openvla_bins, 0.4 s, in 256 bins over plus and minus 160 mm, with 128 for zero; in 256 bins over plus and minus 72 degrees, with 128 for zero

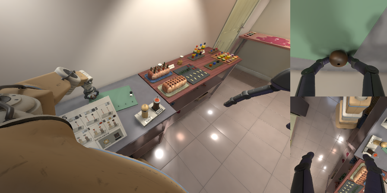R 325 49 278, 0 67 74, -87 -37 33, 126, tips 0 -74 146, 0 74 147. L -467 0 868, -25 41 88, -75 49 -44, 42, tips 0 30 146, 0 -29 146. Base. Head 30 48. Camera 678, 0 -67 -75

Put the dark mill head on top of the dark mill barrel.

128 128 128 128 128 128 255 128 128 128 128 128 128 143 111 104 128 129 129 56 128 128 128 128 128 128 128 128 128 128 128
